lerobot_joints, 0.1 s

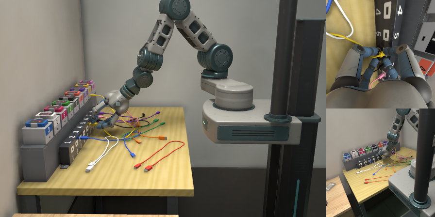R joints 68 -93 35 127 18 -23 69, 591 -45 55, 71 1 -71, 51 -69 50, 26, tips 0 -23 158, 22 0 157, 0 22 157, -22 0 157. Torso joints 592. Base. Camera 267 1257 479, 5 -96 -27, -100 -5 0
{"j1.pos": 68.3, "j2.pos": -93.2, "j3.pos": 35.3, "j4.pos": 126.5, "j5.pos": 18.2, "j6.pos": -23.2, "j7.pos": 69.4, "grip.pos": 16, "thumb_x.pos": 0.0, "thumb_y.pos": -22.7, "thumb_z.pos": 157.8, "index_x.pos": 22.2, "index_y.pos": 0.0, "index_z.pos": 157.3, "middle_x.pos": 0.0, "middle_y.pos": 22.3, "middle_z.pos": 157.3, "ring_x.pos": -22.4, "ring_y.pos": 0.0, "ring_z.pos": 157.2, "t1.pos": 592.4, "forward.pos": 0.0, "left.pos": 0.0, "turn_left.pos": 0.0}

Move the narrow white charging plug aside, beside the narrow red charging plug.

{"j1.pos": 68.7, "j2.pos": -94.1, "j3.pos": 33.9, "j4.pos": 127.9, "j5.pos": 18.5, "j6.pos": -23.0, "j7.pos": 69.9, "grip.pos": 16, "thumb_x.pos": 0.0, "thumb_y.pos": -22.8, "thumb_z.pos": 157.8, "index_x.pos": 22.9, "index_y.pos": 0.0, "index_z.pos": 157.3, "middle_x.pos": 0.0, "middle_y.pos": 22.9, "middle_z.pos": 157.8, "ring_x.pos": -22.7, "ring_y.pos": 0.0, "ring_z.pos": 157.3, "t1.pos": 592.4, "forward.pos": 0.1, "left.pos": 0.0, "turn_left.pos": 0.0}
